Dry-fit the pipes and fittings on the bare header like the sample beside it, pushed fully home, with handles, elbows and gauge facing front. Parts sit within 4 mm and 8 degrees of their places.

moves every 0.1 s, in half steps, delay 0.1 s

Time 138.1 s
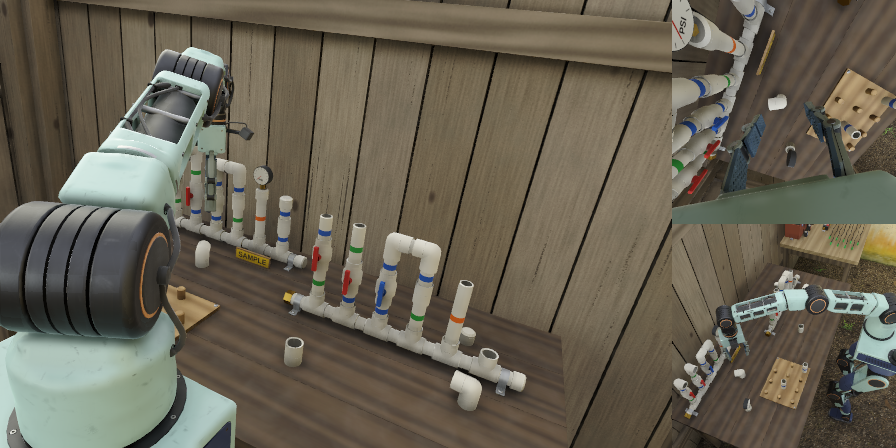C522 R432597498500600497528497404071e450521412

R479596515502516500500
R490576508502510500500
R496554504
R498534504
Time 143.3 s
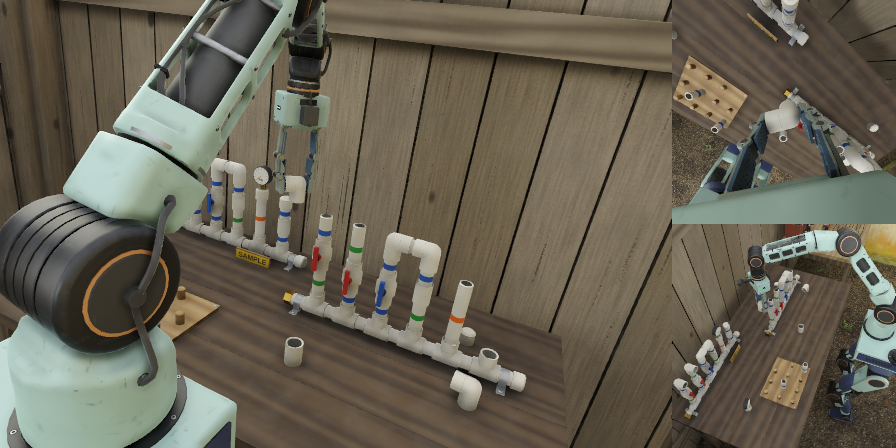C522 R488569467499600498586501551050e487484382

R555488470498462500500
R553490472500464500500
R555488470500464500500
R557488470500462500500
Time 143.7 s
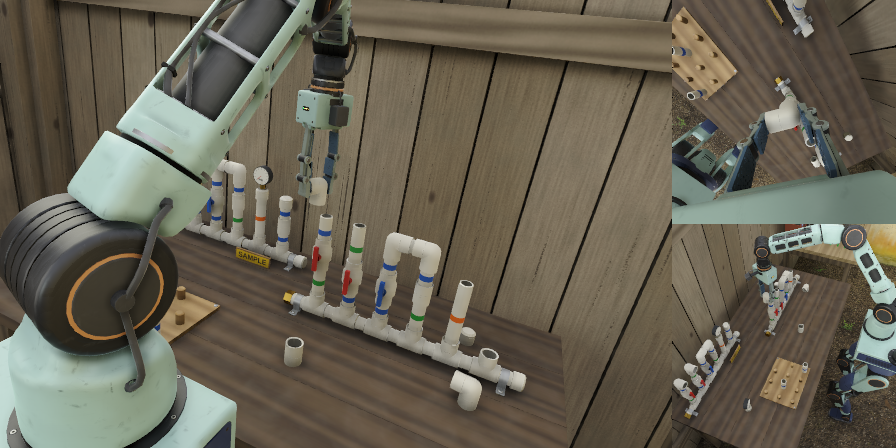C522 R500566460500600498568502574050e493482376

R559490468500464500500
R569488463500468500500
R574490459498472500500
R563502465498482500500
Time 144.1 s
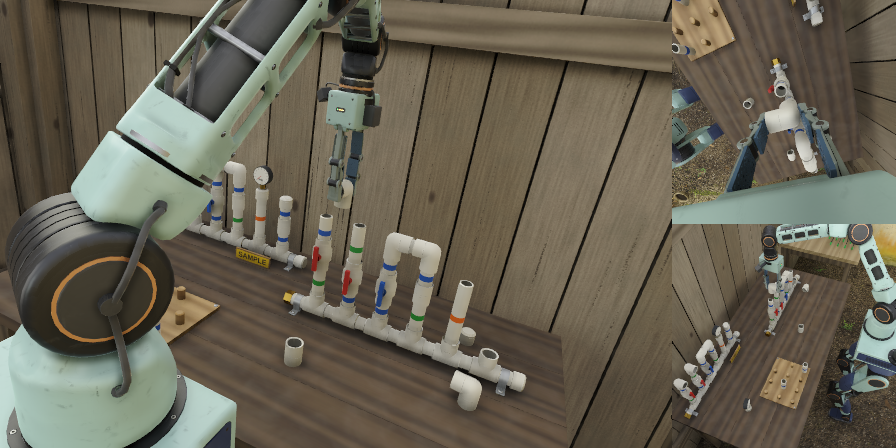C522 R514564452500600498546502589050e498480369

R541514476500492500500
R520518489
R506512498
R500508500
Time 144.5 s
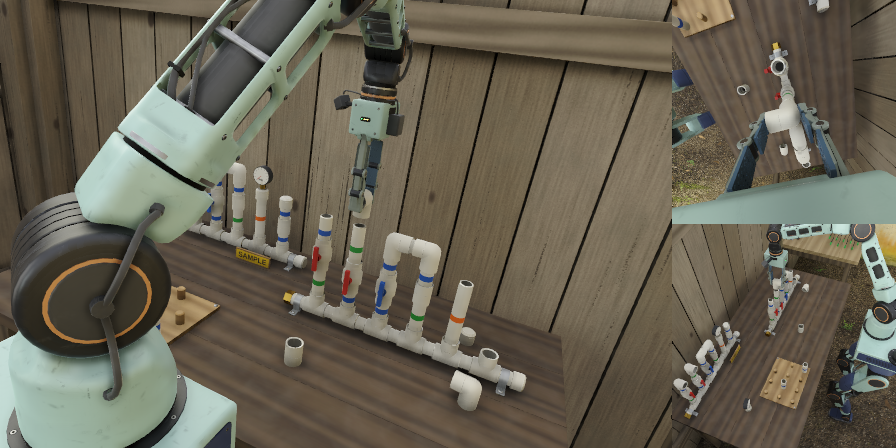C522 R522566448499600498541502591050e502480365

hold
hold
hold
R500510500502498500500
R500522500504498500500
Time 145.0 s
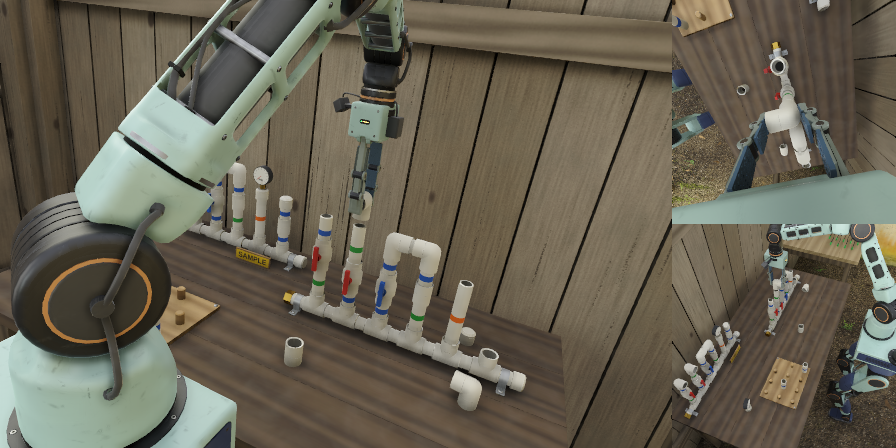C522 R521567448500600498541502591050e502480365

R500526500
R500526500
R500528500
R500526500
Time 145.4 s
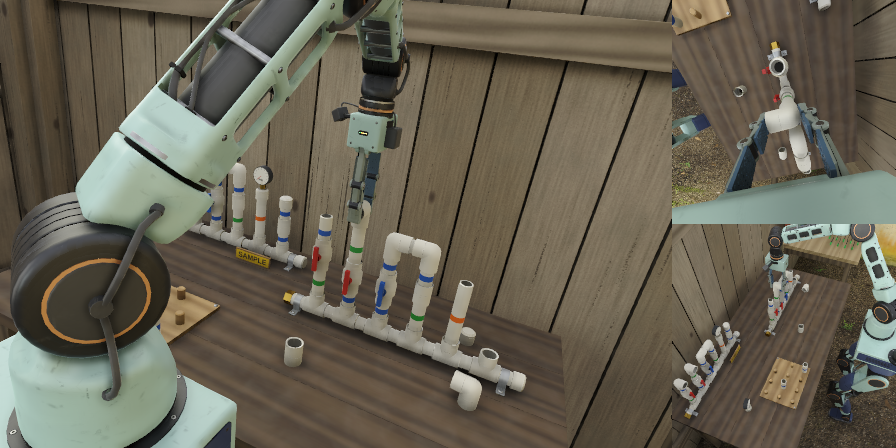C522 R521572448500600500540500592050e503480365

R500520498
R500514500
R500508500
hold
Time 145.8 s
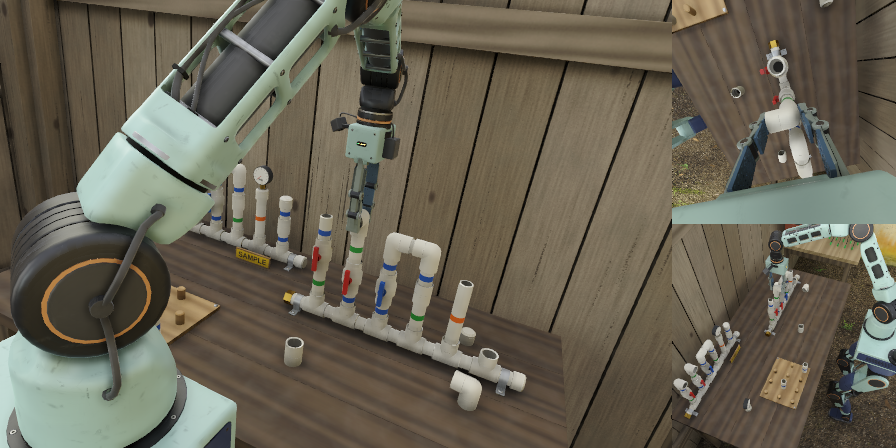C522 R522576448500600500540500592050e503481366

hold
R500506500
R500504500498500500515
R500502500
R500498500
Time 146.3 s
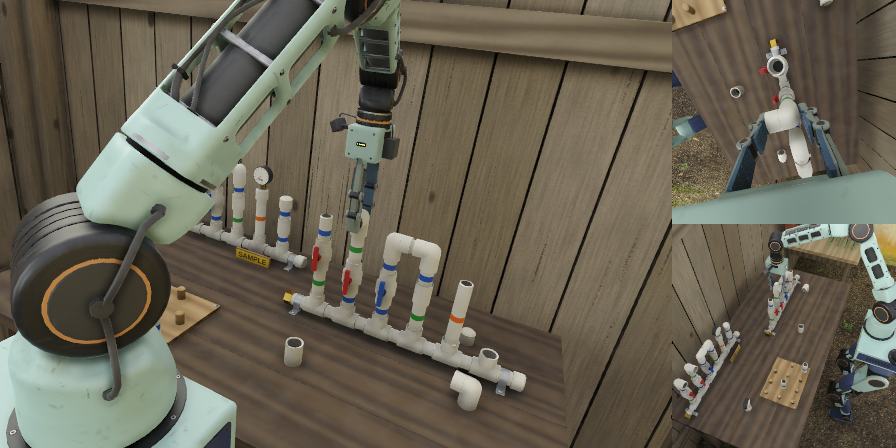C522 R522577448501600499540500592055e503481366

R500494500
R500490500
R500474500
R498454500
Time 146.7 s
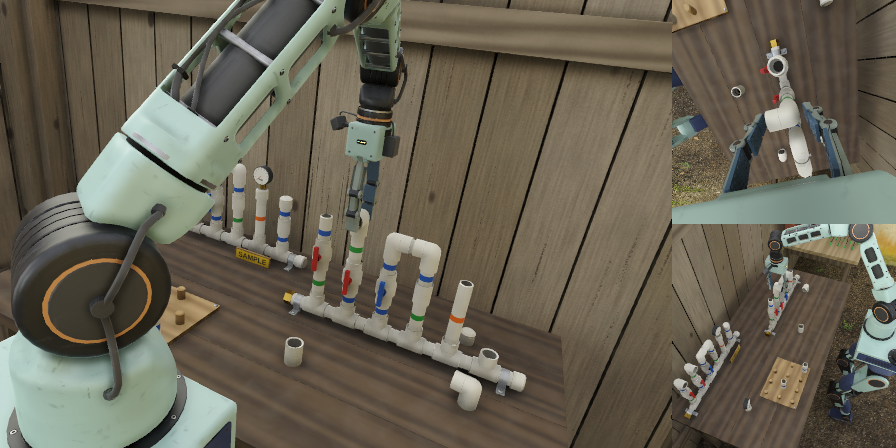C522 R522575448500600499540501592065e503481366

R492450498e494490488
R482458499
R454476498500506500500
R420490497500512500497
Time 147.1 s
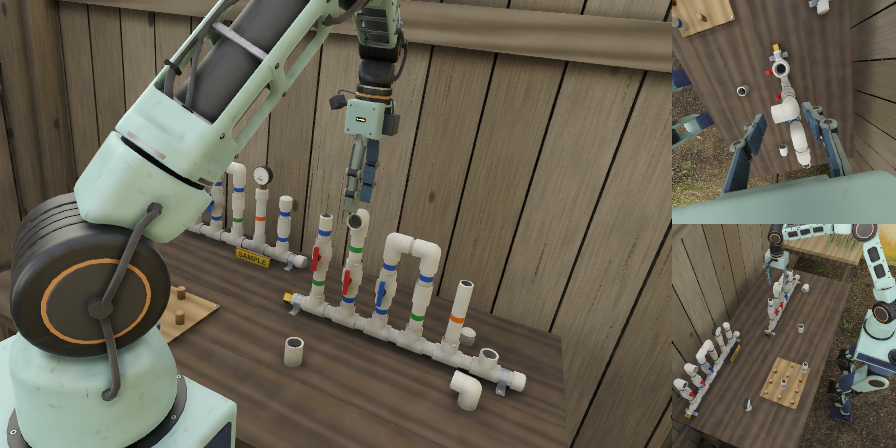C522 R519565448501600500541500591065e501479364

R400502496500520500500
R394508496500526500496
R394512496500532500500
R394512496500534502494
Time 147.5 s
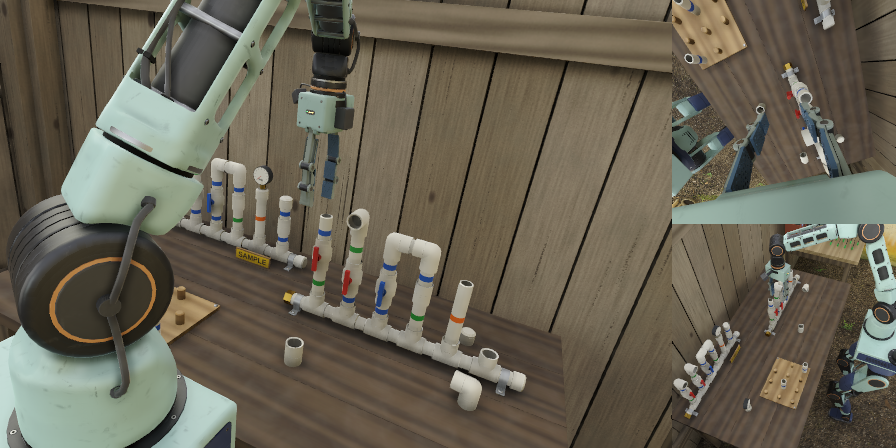C522 R497566447501600500555500583058e492473362

R394512496500536502500
R392510494498536500495
R392510496500534500500
R396512496500534502500
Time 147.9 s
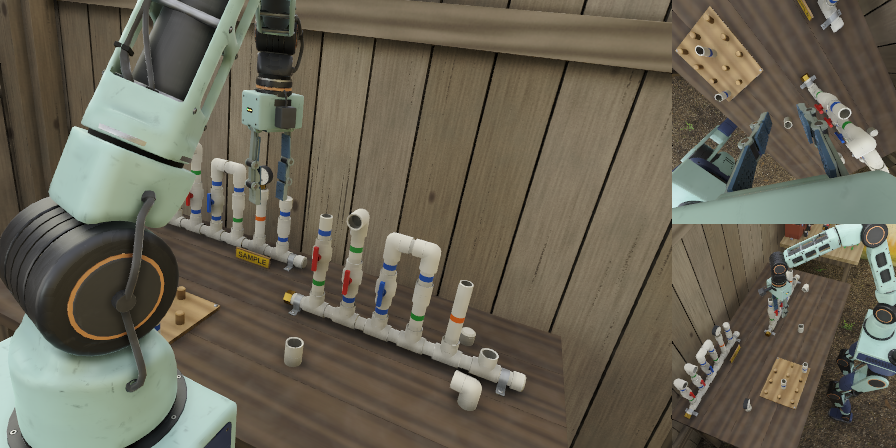C522 R473568446502600499575500566048e482470364

R398514494500536502500
R394516496500536500500
R392520496500534500500
R396526496500534502500
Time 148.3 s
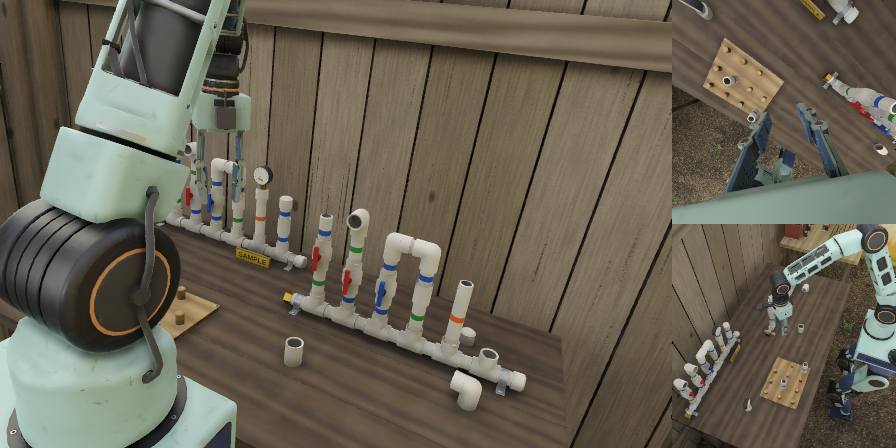C522 R450572445502600499590499543048e473470367

R400534496500536502500e471516533
R402542496500536500500
R406552498500536500500
R414560498500534502500
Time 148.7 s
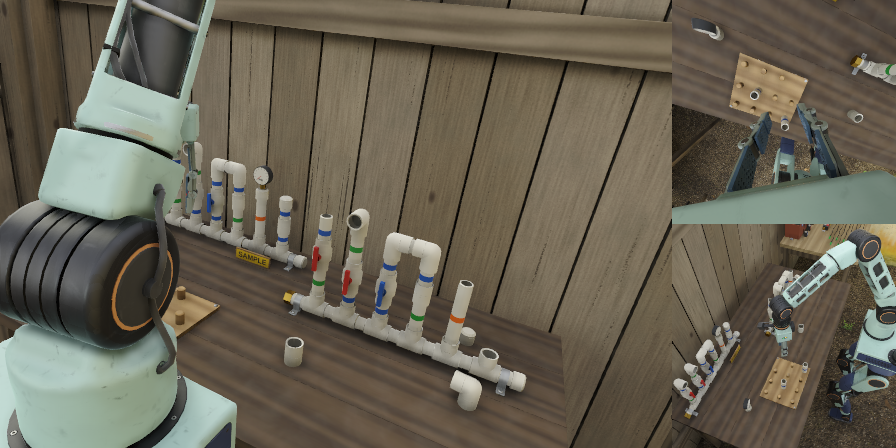C522 R428580445502600498598498518048e466473374

R426572497500534502500
R438584499502534500500
R454592498502528500500
R470590497500520502500
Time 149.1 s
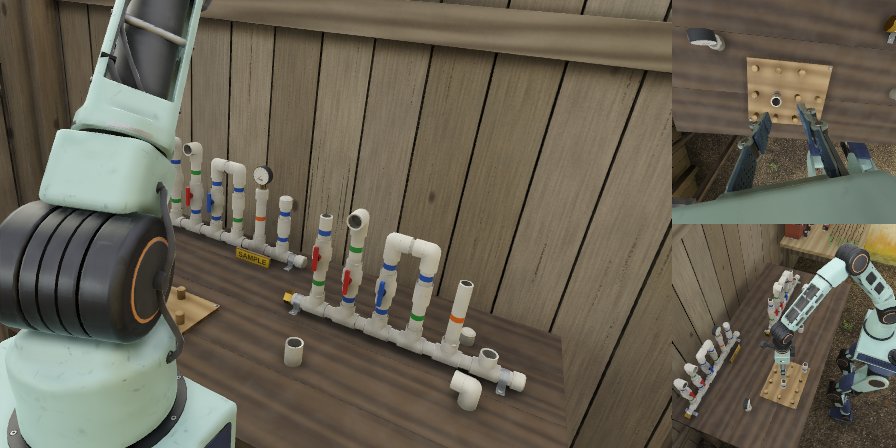C522 R412597444502600498600498492048e457480384

R486574499500510502500
R494554500
R498532500502502500500
R500516500
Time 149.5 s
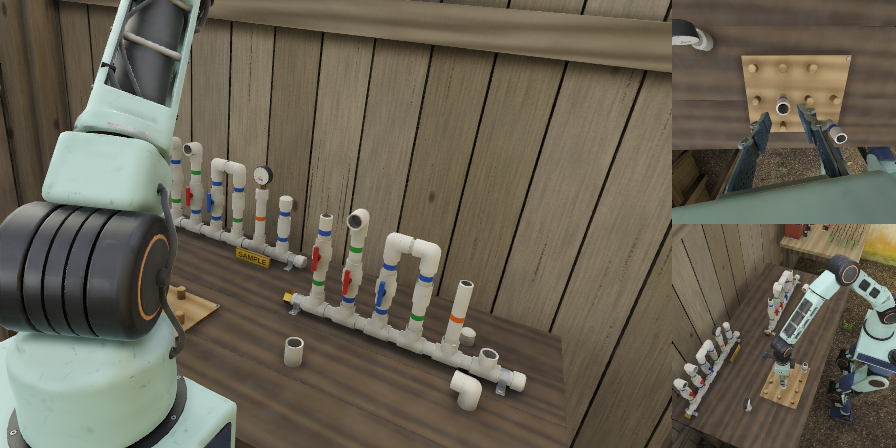C522 R409612444501600497599498485048e452487392

R500506500
hold
hold
R502514502
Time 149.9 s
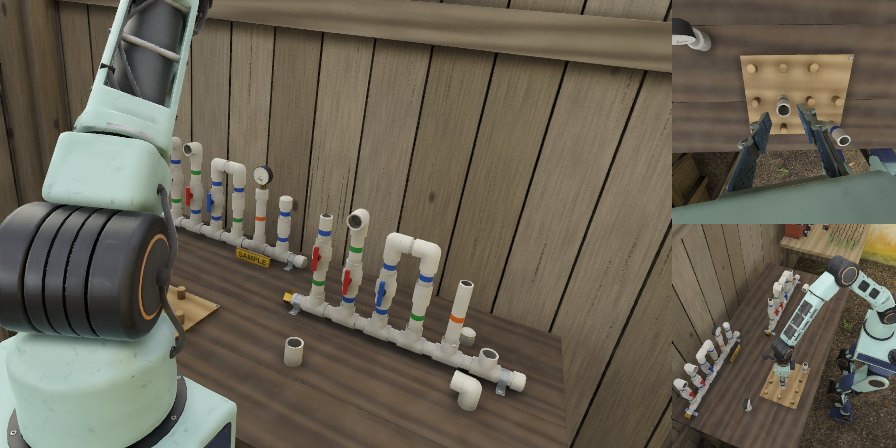C522 R409613444501600498599498485048e451488392

R502532502
R500546502
R498548500
R500538498
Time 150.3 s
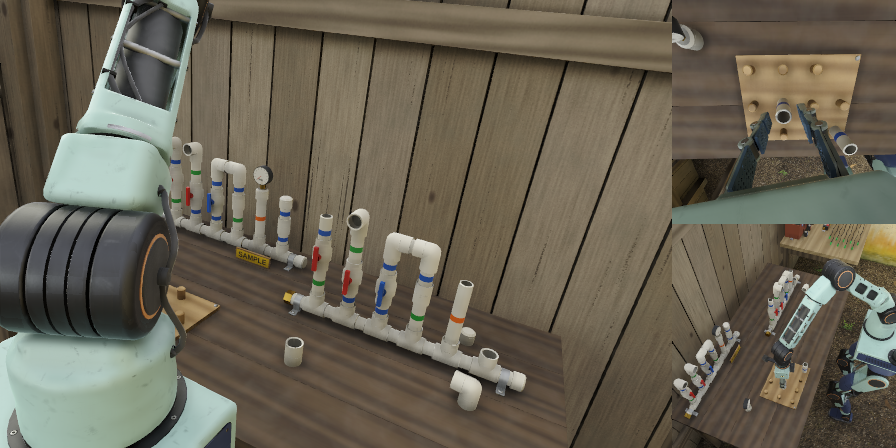C522 R409621444501600498599498485048e450491395

R500520500500500500466
hold
R500498502
R500496500
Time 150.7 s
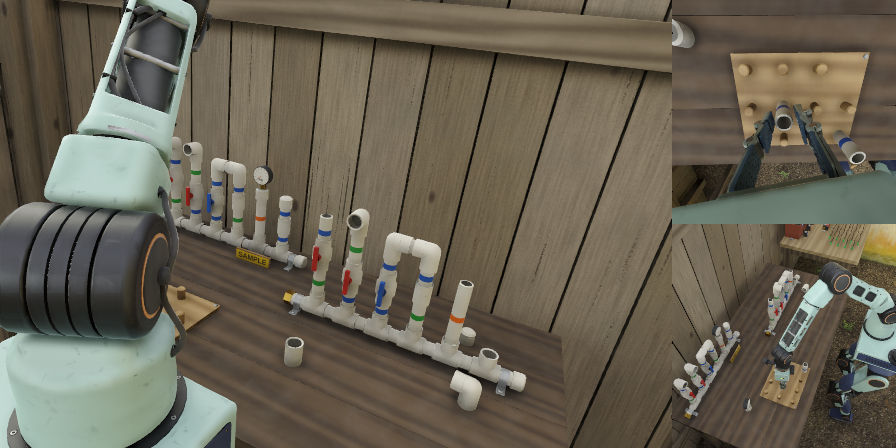C522 R409625444502600497599498485030e449494397

R500492500
R500472500e514486491
R502448500
R508420498
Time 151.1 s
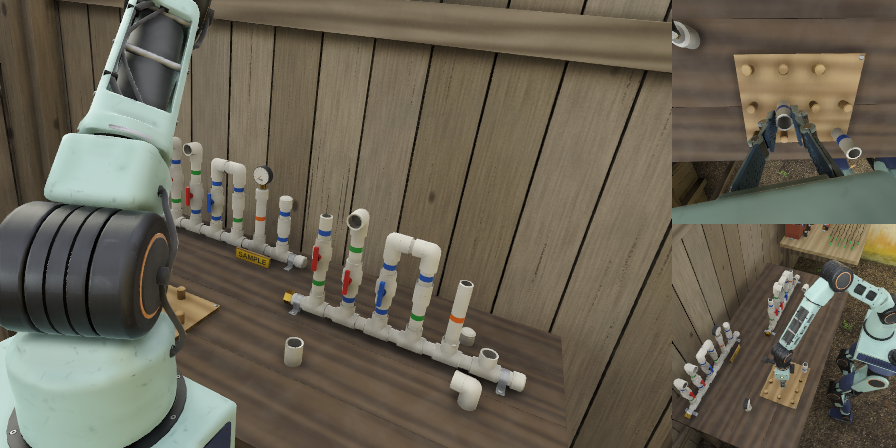C522 R410620444502600498599498485025e450492396

R512404498
R526396495
R542400494
R556410492
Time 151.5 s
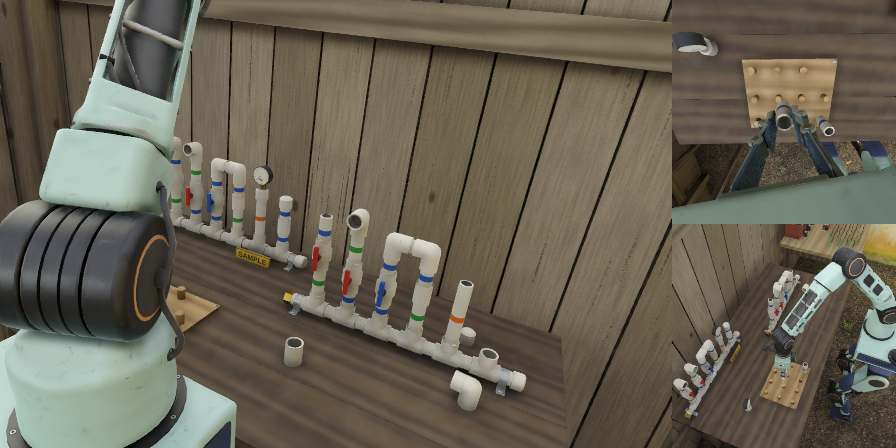C522 R414599443501600498599499485025e455482387

R568420487498502500500
R579428485
R585440482500502500500
R593452478
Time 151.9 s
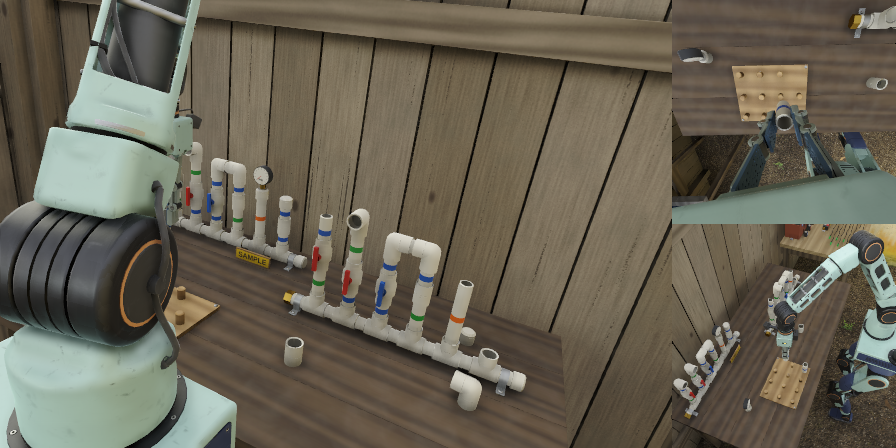C522 R429582440501600498599499484025e462472373

R597460474498502498500
R601466472498504498500
R599474470
R599480466
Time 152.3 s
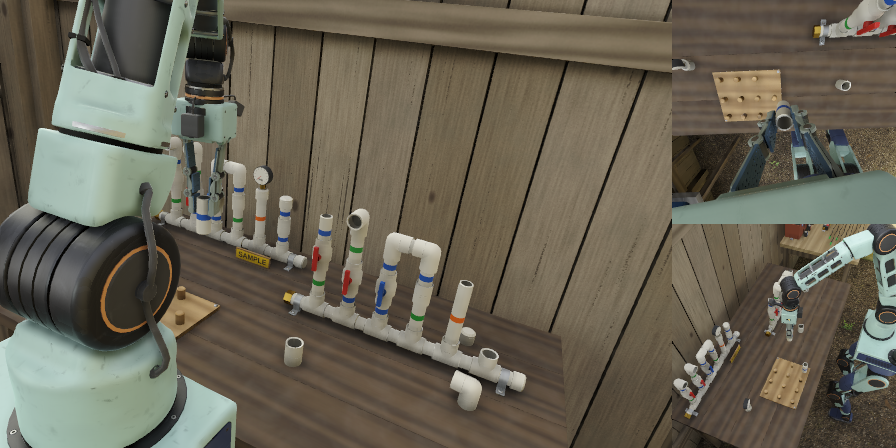C522 R451573435500600498598499482025e467466360

R601484464500502500500
R601488464
R601490462500502498500
R600492460498502498500
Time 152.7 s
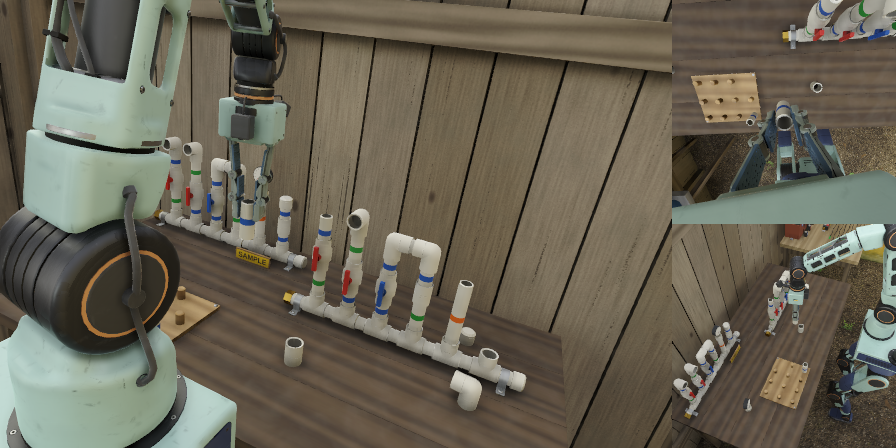C522 R473570426500600499598500481025e468462349

R601492462498502498500
R603490464
R601490466500504498500
R605490470
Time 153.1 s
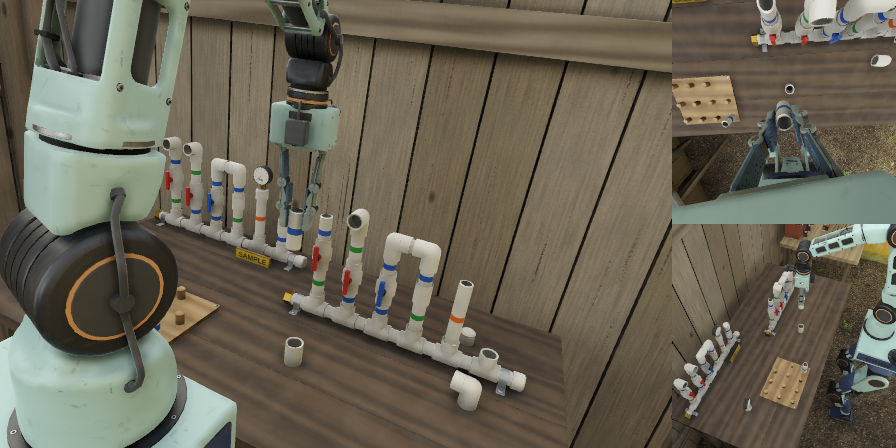C522 R496568418500600498598500479025e469461344

R605492476
R607492480498502500500
R605494484e546512510
R606496490500502498500
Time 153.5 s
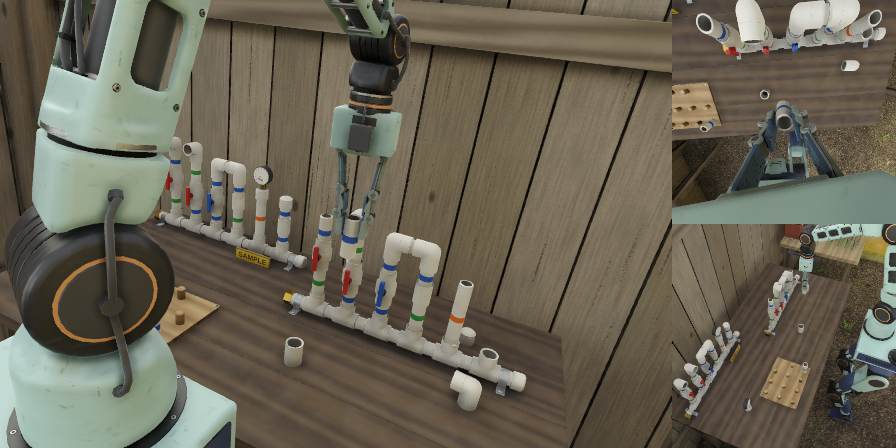C522 R519566413499600498597500477025e475462345

R608498496
R608504502500502498500
R606508506500504498500
R606514508
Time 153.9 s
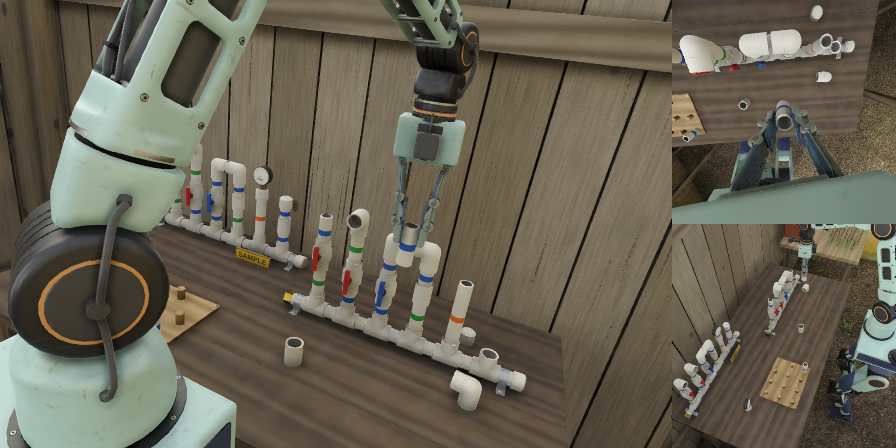C522 R543566412499600498597500476025e488467349

R609520512502502498500
R605528516
R601536518502502498500
R595548520
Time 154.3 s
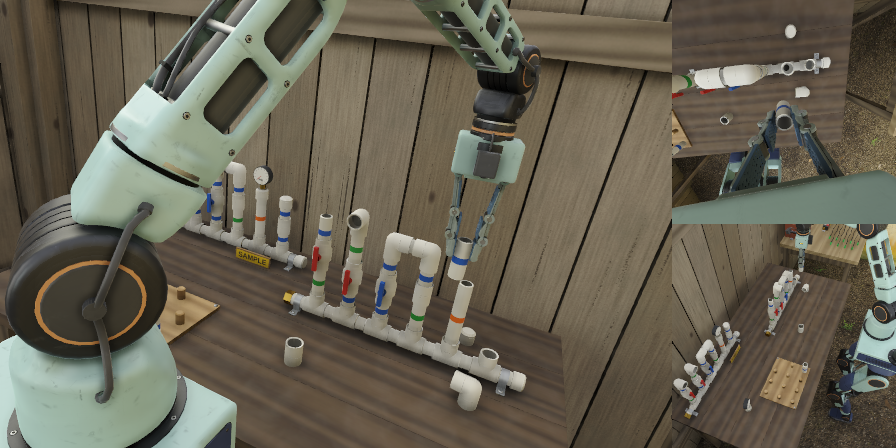C522 R566571414499600498597500474025e503477356

R589558520500502498500
R579572519
R565582517502502498500
R549592512
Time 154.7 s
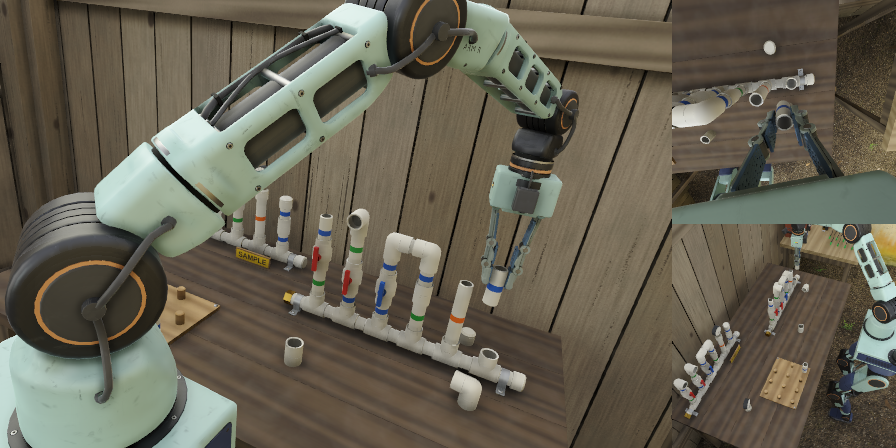C522 R585586418499600498596500473025e518493364

R532594509
R516580505
R506558504
R500536502
